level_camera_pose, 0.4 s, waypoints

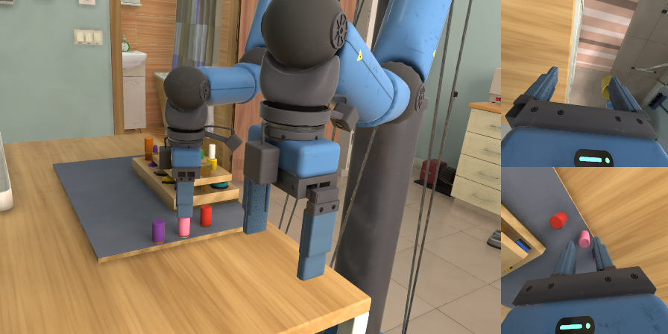R -103 335 727, 0 100 0, 20 0 -98, 34. L 49 224 407, 0 100 0, 53 0 -85, 94. Base. Camera 409, 2 32 95, 100 -7 0
R474584432500600500520500402034 L512556352500600500553500415094 B500500500

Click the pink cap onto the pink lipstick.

R474593432
